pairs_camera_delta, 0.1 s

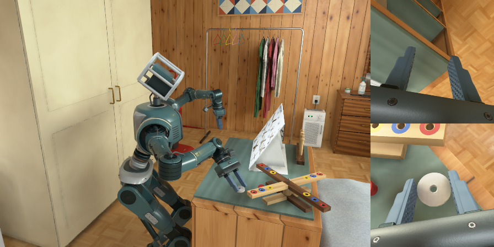R 233 268 1212, 50 81 -30, -73 21 -65, 42. L 220 16 1824, 15 93 35, -12 -33 94, 44. Base. Camera 1544, -1 -95 -31

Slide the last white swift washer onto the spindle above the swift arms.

R: position x=+43 y=-26 z=+0 rotation rx=+0.0 ry=-6.3 rz=-2.0 grip=-10 | L: position x=+0 y=+0 z=+0 | base forward=+0 left=+0 turn_left=+0.0
